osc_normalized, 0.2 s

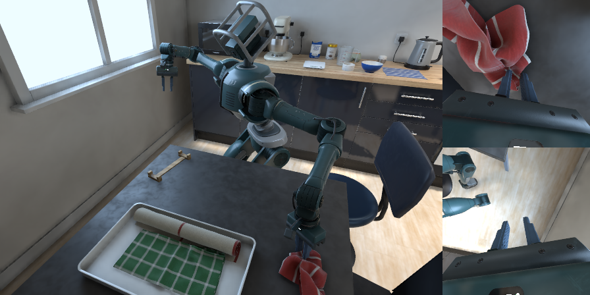R 403 -250 240, 11 14 -98, 99 -9 10, 30. L 92 731 15, -3 12 -99, 23 -96 -12, 20. Base. Camera 466 1124 705, -22 -81 -54, -96 26 0

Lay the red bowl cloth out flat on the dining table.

[0.000, 0.000, 0.000, 0.000, 0.000, 0.000, 0.45, -0.007, 0.032, -0.005, -0.004, -0.002, 0.001, 0.75, 0.000, 0.000, 0.000]
